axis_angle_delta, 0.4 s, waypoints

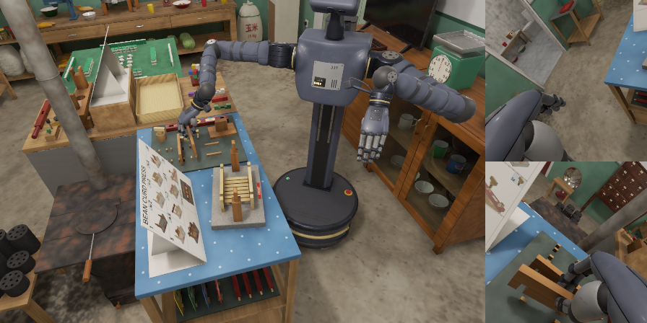R 440 -524 126, 0 0 -100, 61 -80 0, 7, tips 15 35 125, 24 57 126, 7 58 125, -10 41 58, -21 39 53. L 520 200 297, 0 0 -100, -100 0 0, 96, tips 15 12 123, 21 -106 124, 4 -106 125, -13 -107 122, -28 -104 102. Base. Camera 1402 176 957, -68 -32 -65, -38 92 -5

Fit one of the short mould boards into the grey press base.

right position: 4.4 5.1 4.0; rotation: 0.16 0.08 0.98 16.2; gripper: 0.0; thumb: 0.2 1.3 -0.5; index: -0.2 -0.7 -0.3; middle: -0.1 -0.5 -0.2; ring: -0.1 0.2 -0.2; little: 0.0 0.2 -0.2
left position: 0.0 0.1 -0.1
base: 0.0 0.0 0.0
